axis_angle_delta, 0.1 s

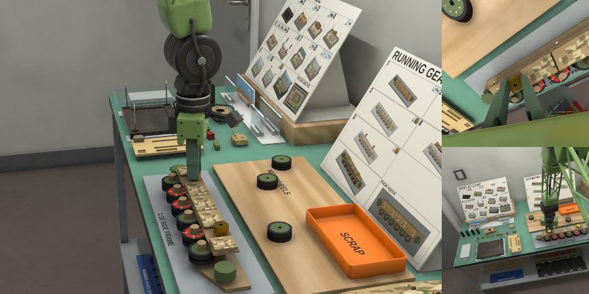R 805 53 57, 0 0 -100, -33 -94 0, 24. Base. Camera 559 -1020 580, 25 89 -39, 96 -27 0

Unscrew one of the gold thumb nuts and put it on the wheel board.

position: 0.0 0.0 0.0; rotation: 0.00 0.00 1.00 11.0; gripper: 0.0
